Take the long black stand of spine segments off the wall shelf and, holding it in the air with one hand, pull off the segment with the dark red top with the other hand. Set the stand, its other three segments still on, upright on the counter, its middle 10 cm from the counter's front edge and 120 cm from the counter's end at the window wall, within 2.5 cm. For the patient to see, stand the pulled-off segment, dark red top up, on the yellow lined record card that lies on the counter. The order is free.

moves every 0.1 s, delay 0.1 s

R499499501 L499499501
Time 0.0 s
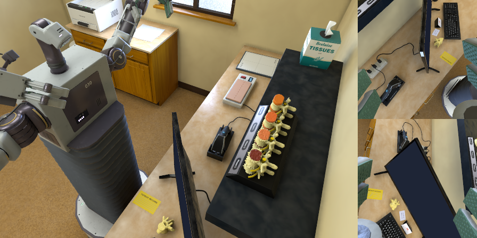C547 R419609372569564533568458440112e341646299 L479594464526573437409496458112e447620571

L502505501499499499500
L508514500499498499500
L515526500498496498500
L521535501497494497500
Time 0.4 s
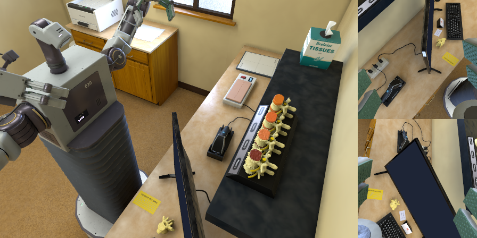C547 R419609372569564533568458440112e341646299 L483601463530572437411497455112e450626573

R499499501 L521537501497494497500
L518532501498495497500
L516529500498495497500
L514527500498495498500
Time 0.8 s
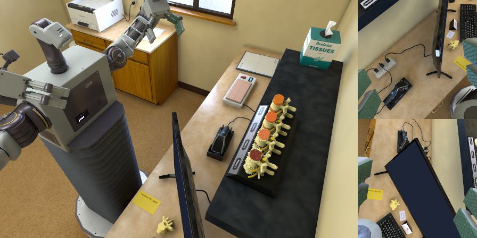C547 R419609372569565533568458440112e341646299 L492616463538567436415499448112e462646573

L514525499499495498500
L514524498499495498500e528541482
L515525497499495498500e526543479
L521529492498494497500e519544480
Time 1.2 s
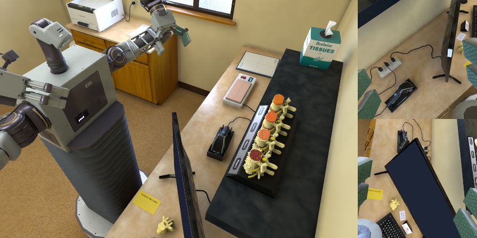C547 R419609372569565533568458440112e341646299 L499628462544564437418500442112e475665564

L527533486497492496500e508539487
L530530478496491495500
L529522473496490494500
L519510477497493495500
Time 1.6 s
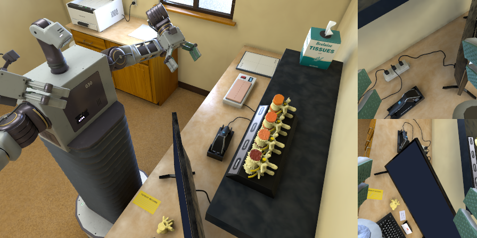C547 R419609372569565533568458440112e341646299 L512641452556557440426501433112e477674562

L509501485498496497500e496475508
L505497489499497498500e500479505
L505497490499498499500e504486500
L506498491498498499500e509496491
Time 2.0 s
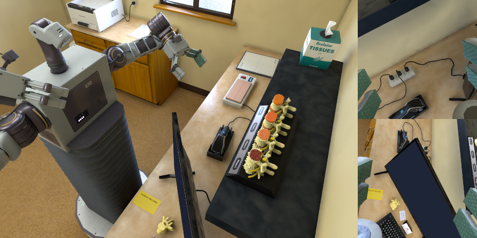C547 R419609372569565533568458440112e341646299 L515641446560555442430502429112e477666563

L507497490498498499500
L507498490499498499500
L506497489499497498500
L507493482498497498500
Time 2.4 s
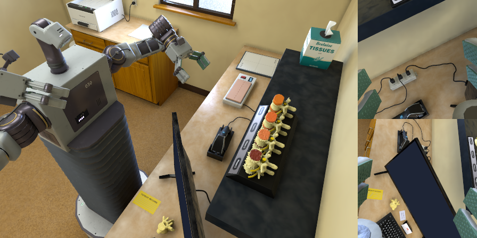C547 R419609372569565533568458440112e341646299 L519640440564552443433502426112e484668556

L508489476498497498500
L509487473498496498500
L510484469498495497500
L510480464497495497500
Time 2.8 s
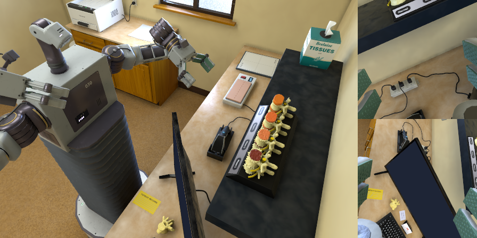C547 R419609372569565533568458440112e341646299 L524634427569548446438502422112e497671537

L510476460497495497500
L511474459497495497500
L511474458497495496500
L512474458497495496500
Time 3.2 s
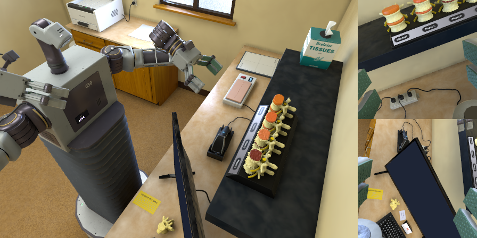C547 R419609372569565533568458440112e341646299 L529625410574544449443501418112e506665513

L512475459497495497500e507479458
L511476462497495497500
L509479469497496497500
L507484477497497498500
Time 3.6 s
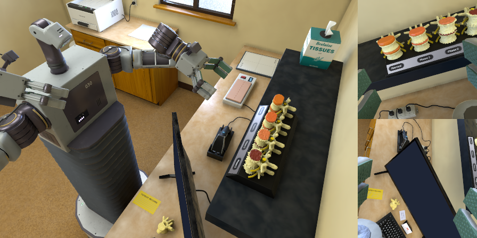C547 R419609371569565533568458440112e341646299 L534615392580539454450501413112e508656495

L505490488
L502495498
L501499503499500499500
L500499503
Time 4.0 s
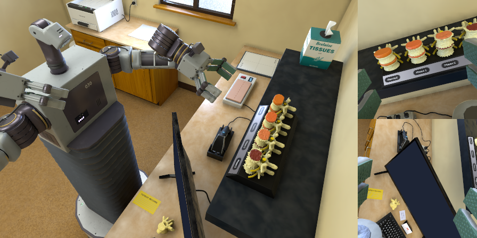C547 R419609372569564533568458440112e341646299 L535613389581537455451500413112e507654492

L500499502500500500490
L506502499
L515507495500501500472
L526513490
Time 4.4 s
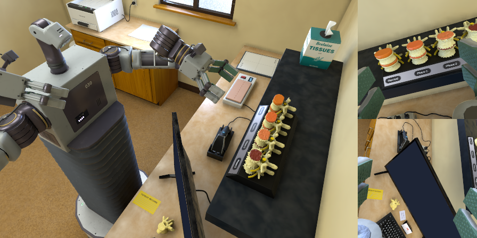C547 R419609372569564533568458440112e341646299 L539615387580538454450500413084e507655492

L536518487499500500484
L538519486
L535518487500501500492
L528513489
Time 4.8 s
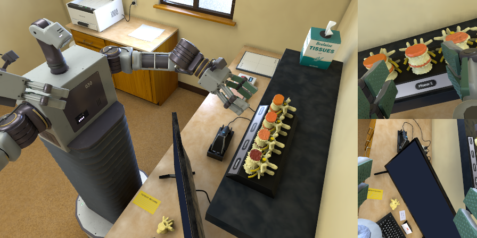C547 R419609372569565533568458440112e341646299 L554623381580538454450500413068e507659490

L521510492
L516507493
L516507492499500499500
L516506492
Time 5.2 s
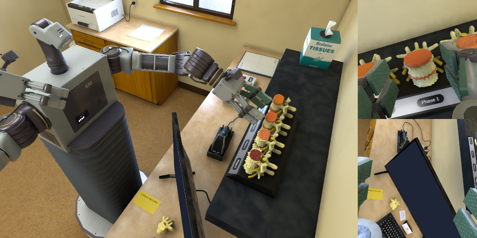C547 R419609372569564533568458440112e340646299 L563627376580538454450500413068e507661487

L515506493
L510503496
hold
hold
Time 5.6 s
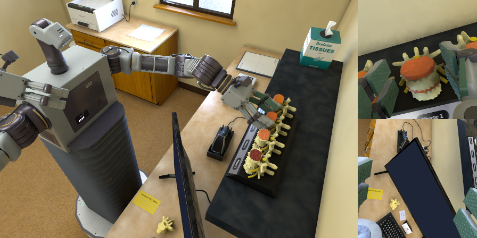C547 R419609371569565533568458440112e340646299 L568630374580538454450500413068e507661485

L499498503500500500475
hold
hold
hold
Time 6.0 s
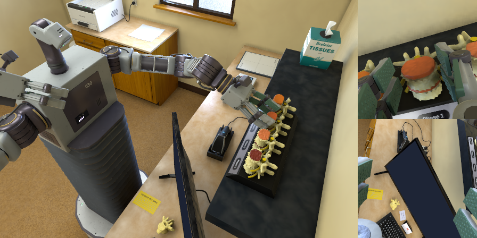C547 R419609372569564533568458440112e340646299 L567630374580538454450500413045e507661485

hold
hold
L500499502500500500497
hold
hold
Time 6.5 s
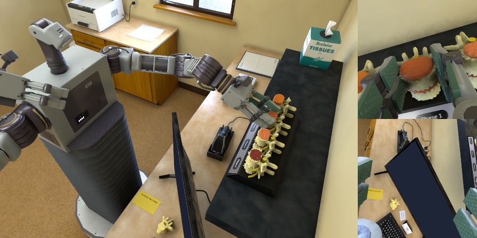C547 R419609372569564533568458440112e340646299 L567630374580538454450500413045e507661485

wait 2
L499499511
L499499521
L499498530500499500500
L499498534
L499498535500499500500
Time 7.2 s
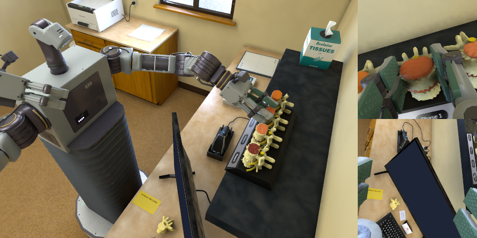C547 R419609372569564533568458440112e341646299 L567630384581538454450500413045e507663495

L499498534500498500500
L499498533
L499498531
L499498526500499500500
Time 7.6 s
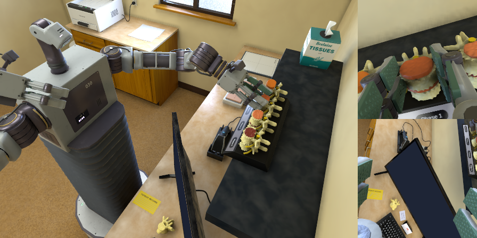C547 R419609372569564533568458440112e340646299 L567630398581538455452500412045e507665506

L499498520500499500519
L499498512
hold
hold
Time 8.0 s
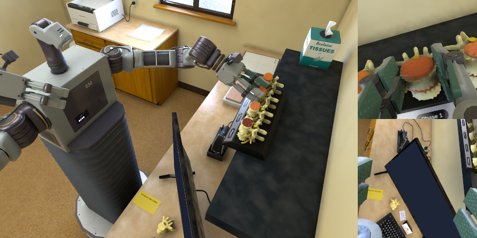C547 R419609372569564533568458440112e340646299 L567630404581538456452500412065e506666511

hold
hold
hold
hold
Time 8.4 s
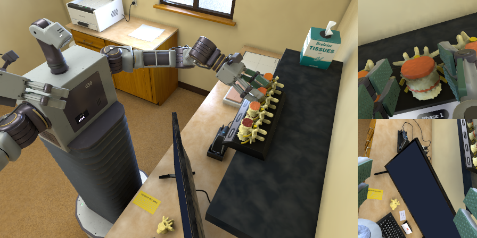C547 R419609372569565533568458440112e341646299 L567630403581538456453500412064e506666510

hold
hold
L498497502
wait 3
L490495507
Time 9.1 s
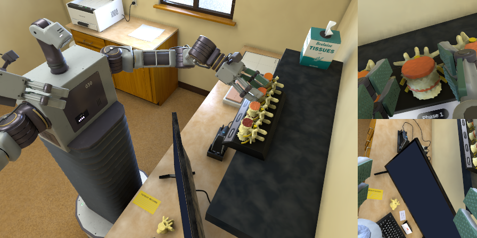C547 R419609372569564533568458440112e340646299 L567629403581538456452500412064e506665510

L480490512499500500503
L472488517494499502500
L469490519489499505509
L478497516482499508500
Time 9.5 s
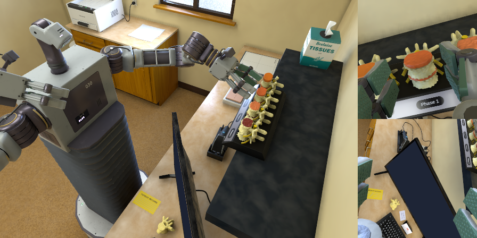C547 R419609372569564533568458440112e340646299 L556626410581536453453491412075e505666516

L490505510475498511507
L497510506473498513500
L498510506473498513507
L497510507472498513500
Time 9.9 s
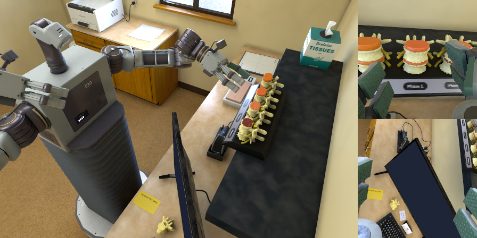C547 R419609372569564533568458440112e341646299 L553629413576531443459455420084e501676523

L496509507472497513507e488525516
L496509507473497512500
L496509506473498512508
L497510506473498512500
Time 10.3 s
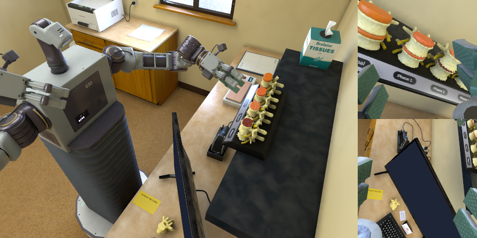C547 R419609372569564533568458440112e340646299 L552634415573518434476416451102e496688530

L498510507473498512507
L498510506474498512500
L498508506476498511503e484533494
L498506505481498508500e486527493
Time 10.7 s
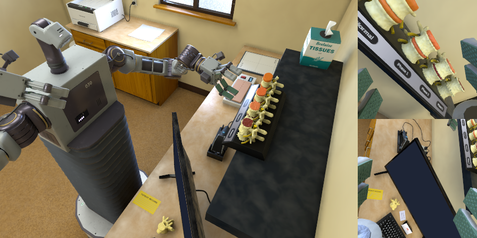C547 R419609372569565533568458440112e341646299 L551638418572506431492402483111e488702530

L498504504487498505500e490520493
L498501502493499503500e495511494
hold
hold
